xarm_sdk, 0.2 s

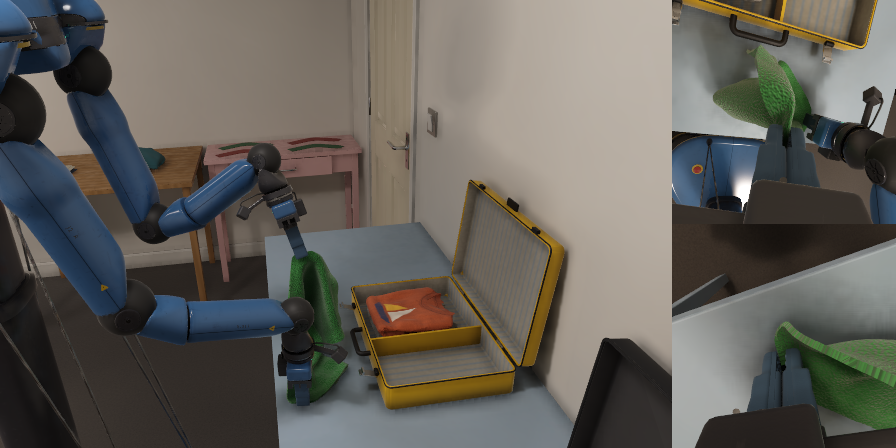R 477 -102 15, 1 7 -100, 14 99 7, 5. L 505 64 289, 27 -27 -92, 0 -96 28, 5. Base. Camera 430 -1032 831, 13 91 -40, 99 -16 -4
right.set_servo_cartesian([476.8, -101.7, 15.3, 175.9, 0.2, 172.0])
right.set_gripper_position(48)
left.set_servo_cartesian([504.6, 63.8, 288.5, 163.2, -15.2, 4.8])
left.set_gripper_position(42)
base.move(0.0, 0.0, 0.0)

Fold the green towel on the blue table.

right.set_servo_cartesian([477.0, -101.7, 18.0, 175.9, 0.1, 171.9])
right.set_gripper_position(238)
left.set_servo_cartesian([505.0, 63.8, 288.5, 163.2, -15.3, 4.7])
left.set_gripper_position(15)
base.move(-0.1, -0.1, 0.0)
